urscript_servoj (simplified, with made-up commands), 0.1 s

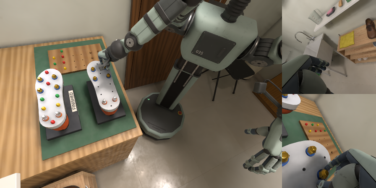R joints 140 -10 -31 124 12 -26 92, 341 -434 188, 0 -1 -100, -44 -90 1, 13, tips 12 22 104, 13 58 106, 6 36 56, -8 34 51. L joints 150 21 49 97 56 -18 -17, 545 136 380, 0 0 -100, -100 0 0, 81, tips 13 10 103, 18 -89 104, 3 -89 105, -11 -90 102. Torso joints 810. Base. Camera 750 -158 737, -53 -8 -84, -38 91 15
right: servoj([2.4371, -0.1827, -0.5347, 2.1710, 0.2011, -0.4623, 1.5996])
right: rq_move(215)
right: set_thumb([0.012, 0.022, 0.104])
right: set_index([0.013, 0.058, 0.106])
right: set_middle([0.006, 0.036, 0.056])
right: set_ring([-0.008, 0.034, 0.051])
left: servoj([2.6184, 0.3697, 0.8546, 1.6902, 0.9710, -0.3064, -0.2924])
left: rq_move(0)
left: set_thumb([0.013, 0.010, 0.103])
left: set_index([0.018, -0.089, 0.104])
left: set_middle([0.003, -0.089, 0.105])
left: set_ring([-0.011, -0.090, 0.102])
set_torso([0.810])
set_base([0.000, 0.000, 0.0000])

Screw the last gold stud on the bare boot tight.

right: servoj([2.4393, -0.1840, -0.5365, 2.1756, 0.1995, -0.4518, 1.5881])
right: rq_move(206)
right: set_thumb([0.012, 0.019, 0.104])
right: set_index([0.013, 0.059, 0.105])
right: set_middle([0.005, 0.036, 0.061])
right: set_ring([-0.008, 0.034, 0.054])
set_base([0.000, 0.000, 0.0003])
